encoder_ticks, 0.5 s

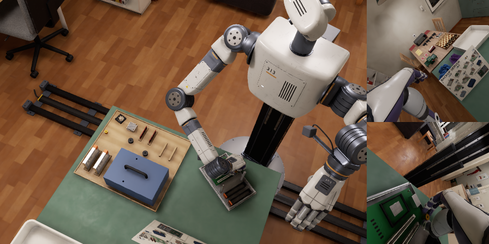R joints 44 20 -84 87 92 -82 -126, 300 5 36, -8 31 -95, -100 -2 8, 14, tips 13 32 124, 24 60 125, 6 62 125, -10 40 60, -22 40 55. L joints 109 54 -66 104 82 -102 47, 522 258 603, 0 0 -100, -100 0 0, 96, tips 15 12 123, 21 -106 124, 4 -106 125, -13 -107 122, -28 -104 102. Torso joints 783. Base. Camera 954 171 1487, -42 -30 -86, -62 79 3
2547,2275,1090,3033,3100,1114,616,14,13,32,124,24,60,125,6,62,125,-10,40,60,-22,40,55,3287,2661,1300,3227,2978,893,2579,96,15,12,123,21,-106,124,4,-106,125,-13,-107,122,-28,-104,102,783,0,0,2048

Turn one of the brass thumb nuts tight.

2638,2101,959,2894,3071,893,299,0,15,38,124,23,53,125,7,57,124,-10,40,66,-22,39,60,3288,2659,1299,3226,2978,892,2580,96,15,12,123,21,-106,124,4,-106,125,-13,-107,122,-28,-104,102,782,0,0,2048
